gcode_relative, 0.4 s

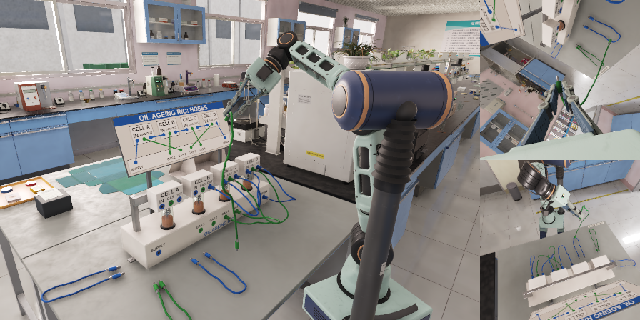R 390 266 542, -1 72 -69, -53 -59 -61, 12. Base. Camera -441 663 727, 83 -43 -34, -45 -89 2

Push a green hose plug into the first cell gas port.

G91 G1 X17.5 Y-45.8 Z-81.6 A-4.2 B-7.9 C7.9 S6.1
